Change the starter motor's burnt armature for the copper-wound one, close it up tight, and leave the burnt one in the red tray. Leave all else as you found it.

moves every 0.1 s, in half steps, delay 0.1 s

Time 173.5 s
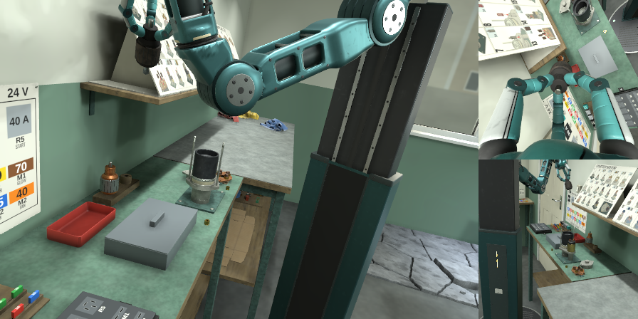C517 R450492420486583554522556420020t500483651i517510652m484509651e493510392

R503524499i453474450m545477454e499526497
R504532502i453474450m545477454e499534497
R503542499i453474450m545477454e500542500
R503550499t501537472i453474450m545477454e504548502
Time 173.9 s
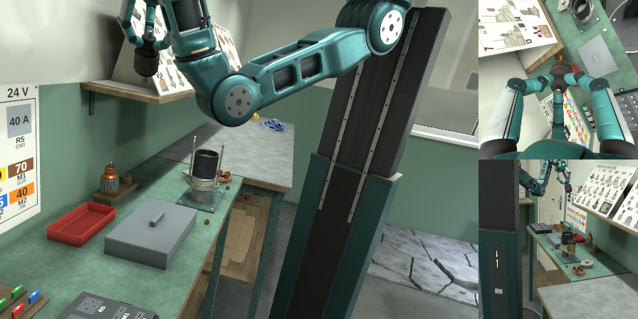C517 R450499420486583554522555420020t500483651i517510652m484509651e494518392

R503544499t501537472i453474450m546477454e502544501
R503536499t501537472i453474450m546477454e498538499
R503534499t501537472i453474450m546478454e498538499
R503534499t501537472i453474450m546478454e498536499
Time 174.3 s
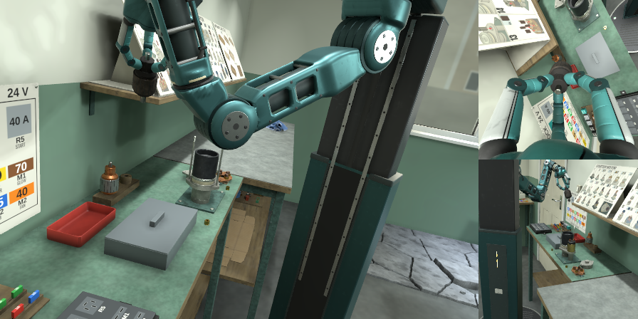C517 R450508420486583554522556420020t500483651i517510652m484509651e494526393

R503532499t501537472i453474450m546478454e498534499
R503532499t501537472i453474450m546478454e498534499
R502536501t501537472i453474450m546478454e498536499
R502534501t501537472i453474449m546478454e498536499
